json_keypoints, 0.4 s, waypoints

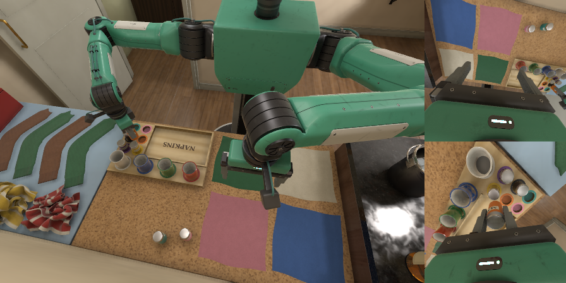R 370 -474 152, 0 0 -100, -68 -73 0, 35. L 577 3 375, 0 0 -100, 0 -100 0, 110. Base. Camera 762 -43 817, -51 -12 -85, -18 98 -3
{"right": {"points": [369.3, -474.3, 271.9, 388.6, -453.9, 152.0, 351.1, -494.5, 151.8]}, "left": {"points": [577.8, 2.8, 494.9, 577.5, -62.0, 374.8, 577.5, 68.0, 374.9]}, "base": [0.0, 0.0, 0.000]}

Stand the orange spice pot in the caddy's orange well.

{"right": {"points": [330.8, -481.1, 251.9, 348.0, -462.5, 131.8, 313.1, -500.2, 131.9]}, "left": {"points": [578.0, 2.9, 494.7, 577.9, -62.0, 374.7, 577.8, 68.0, 374.8]}, "base": [0.3, -0.5, 0.000]}
